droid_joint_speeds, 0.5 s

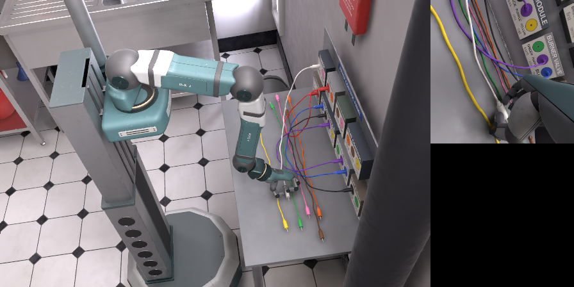R joints 15 91 100 -60 -31, 496 -121 0, 16 -37 -92, 98 17 10, 9, tips 17 30 106, 18 64 108, 7 44 74. Torso joints 900. Camera 326 -975 1359, -4 64 -76, 99 -9 -13

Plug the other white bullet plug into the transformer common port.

[0.00, 0.00, 0.00, 0.00, 0.00, 1.00, -0.001, 0.009, 0.002, 0.002, -0.018, 0.000, 0.000, 0.000, 0.000, 0.000]
